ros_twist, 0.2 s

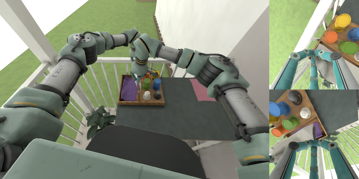R 526 85 250, 8 12 -99, -65 76 4, 0, tips 0 -8 144, 5 2 143, -8 4 144. L 746 124 240, 44 -3 -90, -31 -94 -12, 3, tips 0 12 145, 7 -4 145, -7 -4 145. Base. Head 12 52. Camera 98 15 707, 61 12 -79, 20 -98 0

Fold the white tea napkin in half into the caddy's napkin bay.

right_twist: {linear: {x: -0.003, y: 0.018, z: -0.058}, angular: {x: 0.00, y: 0.00, z: 0.00}}
right_gripper: {position: 0.000}
right_thumb: {thumb_x: 0.000, thumb_y: 0.000, thumb_z: 0.000}
right_index: {index_x: 0.000, index_y: 0.000, index_z: 0.000}
right_middle: {middle_x: 0.000, middle_y: 0.000, middle_z: 0.000}
left_twist: {linear: {x: -0.002, y: 0.016, z: -0.078}, angular: {x: -0.04, y: 0.00, z: 0.00}}
left_gripper: {position: 0.000}
left_thumb: {thumb_x: 0.000, thumb_y: 0.000, thumb_z: 0.000}
left_index: {index_x: 0.000, index_y: 0.000, index_z: 0.000}
left_middle: {middle_x: 0.000, middle_y: 0.000, middle_z: 0.000}
cmd_vel: {linear: {x: 0.000, y: 0.000}, angular: {z: 0.00}}
head: {pan: 0.00, tilt: 0.00}
